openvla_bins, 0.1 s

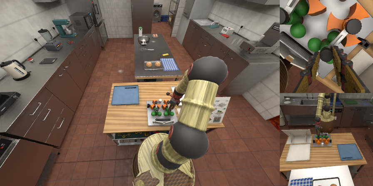R 308 156 938, 0 62 78, 71 -55 44, 30. Base. Camera 1792, 0 -63 -78

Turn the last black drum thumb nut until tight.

128 128 128 128 154 160 0 128 128 128
